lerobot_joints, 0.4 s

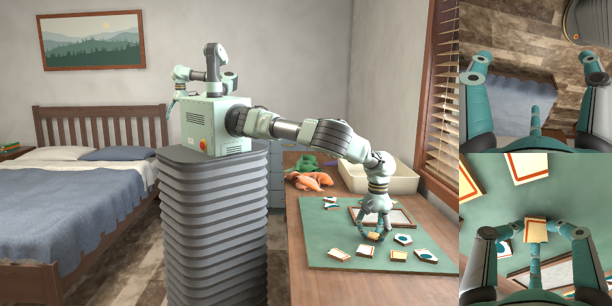R joints 70 96 -96 106 -117 75 95, 284 -568 32, 1 0 -100, 26 96 0, 40, tips 0 -28 146, 24 14 147, -25 14 147. L joints 109 23 67 110 26 121 91, 165 587 324, 0 0 -100, 0 -100 0, 142, tips 0 82 147, 71 -41 147, -71 -41 147. Torso joints 368. Base. Camera -708 -1206 584, 54 81 -23, 83 -56 -3
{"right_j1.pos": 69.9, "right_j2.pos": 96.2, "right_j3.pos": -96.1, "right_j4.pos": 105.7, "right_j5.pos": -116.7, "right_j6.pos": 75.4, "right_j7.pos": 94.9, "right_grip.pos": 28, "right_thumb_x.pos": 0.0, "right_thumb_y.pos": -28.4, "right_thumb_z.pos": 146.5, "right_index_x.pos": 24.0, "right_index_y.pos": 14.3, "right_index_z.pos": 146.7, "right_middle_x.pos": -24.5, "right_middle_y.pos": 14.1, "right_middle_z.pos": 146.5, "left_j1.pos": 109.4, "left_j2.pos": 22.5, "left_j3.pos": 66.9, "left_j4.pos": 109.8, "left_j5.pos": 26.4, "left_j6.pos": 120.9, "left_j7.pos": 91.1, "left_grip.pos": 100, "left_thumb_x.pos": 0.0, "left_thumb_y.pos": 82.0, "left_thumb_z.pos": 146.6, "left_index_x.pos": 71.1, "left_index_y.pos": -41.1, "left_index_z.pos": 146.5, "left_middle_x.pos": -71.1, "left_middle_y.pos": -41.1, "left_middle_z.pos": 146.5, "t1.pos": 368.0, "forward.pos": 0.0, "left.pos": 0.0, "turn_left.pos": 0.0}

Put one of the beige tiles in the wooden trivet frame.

{"right_j1.pos": 69.5, "right_j2.pos": 94.9, "right_j3.pos": -91.0, "right_j4.pos": 108.2, "right_j5.pos": -118.6, "right_j6.pos": 81.4, "right_j7.pos": 71.1, "right_grip.pos": 18, "right_thumb_x.pos": 0.0, "right_thumb_y.pos": -22.8, "right_thumb_z.pos": 144.6, "right_index_x.pos": 17.0, "right_index_y.pos": 8.3, "right_index_z.pos": 143.7, "right_middle_x.pos": -18.1, "right_middle_y.pos": 10.7, "right_middle_z.pos": 143.9, "left_j1.pos": 109.4, "left_j2.pos": 22.5, "left_j3.pos": 66.9, "left_j4.pos": 109.7, "left_j5.pos": 26.4, "left_j6.pos": 120.9, "left_j7.pos": 91.2, "left_grip.pos": 100, "left_thumb_x.pos": 0.0, "left_thumb_y.pos": 82.0, "left_thumb_z.pos": 146.6, "left_index_x.pos": 71.1, "left_index_y.pos": -41.1, "left_index_z.pos": 146.5, "left_middle_x.pos": -71.1, "left_middle_y.pos": -41.1, "left_middle_z.pos": 146.5, "t1.pos": 368.1, "forward.pos": 0.0, "left.pos": 0.1, "turn_left.pos": 0.0}
